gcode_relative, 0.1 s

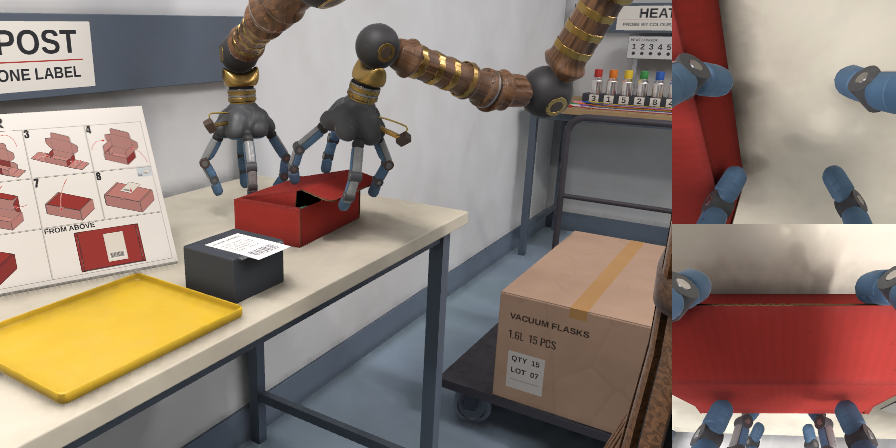R 605 -14 956, 32 1 -95, 64 74 22, 147, tips 0 -84 179, 82 0 179, 0 83 179, -83 0 179. L 828 -6 922, -5 0 -100, 68 73 -3, 109, tips 0 65 179, 65 0 179, -1 -64 179, -64 0 179. Base. Camera -103 1083 1264, 52 -80 -29, -84 -54 0

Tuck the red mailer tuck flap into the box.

T1 G91 G1 X3.9 Y0.1 Z2.1 A0.1 B-0.9 C0.0 S145.8
T2 G91 G1 X0.0 Y0.0 Z0.0 A0.0 B0.0 C0.0 S110.2
